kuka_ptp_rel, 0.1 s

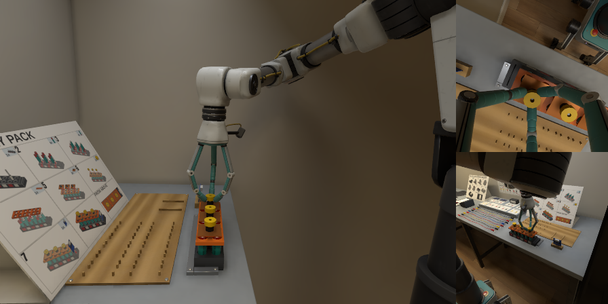R joints 52 73 -79 131 65 -78 -25, 396 -318 97, 0 0 -100, 9 100 0, 19, tips 0 -15 198, 13 7 199, -15 8 198. Torso joints 515. Base. Camera 404 304 351, -8 -98 -21, -100 7 5

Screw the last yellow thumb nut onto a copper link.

PTP_REL {A1 -0.49, A2 -0.07, A3 0.73, A4 -0.19, A5 0.52, A6 -0.17, A7 12.25}
GRIP(4.2)
